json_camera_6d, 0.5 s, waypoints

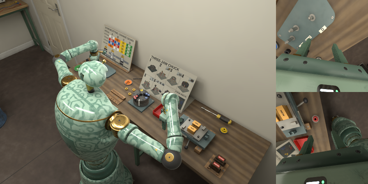R 175 191 1217, 4 71 71, -70 53 -48, 57. L -356 -230 1809, 5 71 70, -16 70 -70, 66. Base. Camera 1212, -3 -71 -71
{"right": {"position": [0.175, 0.191, 1.217], "rotation": [0.714, 0.475, -0.515, -0.699, 0.526, -0.485], "gripper": 0.057}, "left": {"position": [-0.356, -0.230, 1.809], "rotation": [0.985, 0.083, -0.148, -0.164, 0.698, -0.697], "gripper": 0.066}, "base": [0.000, 0.000, 0.000]}

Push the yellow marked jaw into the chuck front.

{"right": {"position": [0.175, 0.191, 1.217], "rotation": [0.714, 0.474, -0.515, -0.699, 0.525, -0.485], "gripper": 0.057}, "left": {"position": [-0.463, -0.275, 1.895], "rotation": [0.967, -0.205, 0.149, 0.250, 0.681, -0.688], "gripper": 0.066}, "base": [0.000, 0.000, 0.001]}
